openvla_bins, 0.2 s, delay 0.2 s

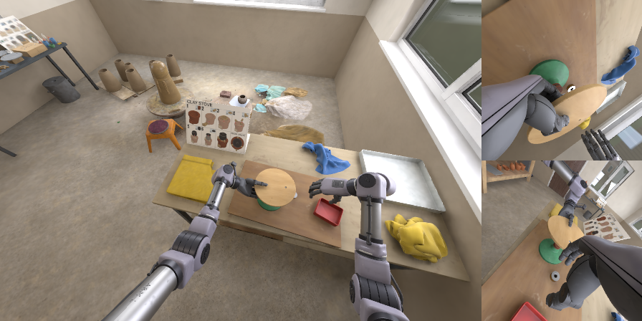R 357 167 709, 0 56 83, -92 -33 22, 68, tips 15 5 124, 24 88 125, 5 88 125, -15 89 122, -37 88 109. L 120 122 783, 97 1 -24, -20 -50 -84, 15, tips 15 -38 123, 22 -69 125, 5 -68 124, -12 -66 122, -36 -84 110. Base. Camera 1642, 0 -56 -83

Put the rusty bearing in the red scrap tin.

121 127 131 128 128 128 181 128 128 128 128 128 128 128 128 128 128 128 128 128 128 128 104 121 124 128 128 128 0 128 128 128 128 128 128 128 128 128 128 128 128 128 128 128 128 128 128
